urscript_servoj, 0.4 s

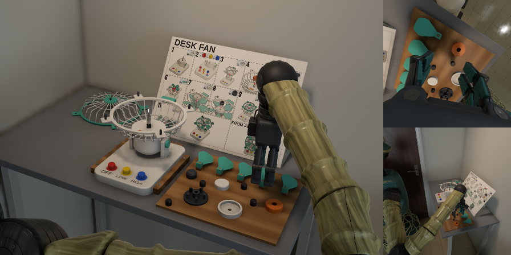R joints 140 86 58 114 -79 -105 -63, 549 -551 918, 0 0 -100, -100 -3 0, 69. Torso joints 430. Camera -397 -620 1543, 84 22 -49, 28 -96 4
servoj([2.4500, 1.5065, 1.0142, 1.9922, -1.3871, -1.8411, -1.1043])
rq_move(98)
set_torso([0.430])

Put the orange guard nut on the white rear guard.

servoj([2.4475, 1.6076, 0.9996, 2.0132, -1.4676, -1.8625, -1.1860])
